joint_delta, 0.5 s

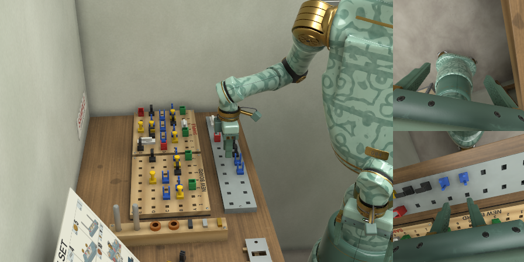R joints -40 17 37 129 77 -120 -101, 130 -444 894, 0 0 -100, 81 59 0, 34. L joints 14 -3 -36 102 66 -149 98, 345 42 899, 0 0 -100, 0 -100 0, 110. Torso joints 440. Base. Camera 1315 165 1774, -73 -45 -52, -52 85 0

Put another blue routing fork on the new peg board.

R498436421509383554479500 L500501499499499502499500 B500500500
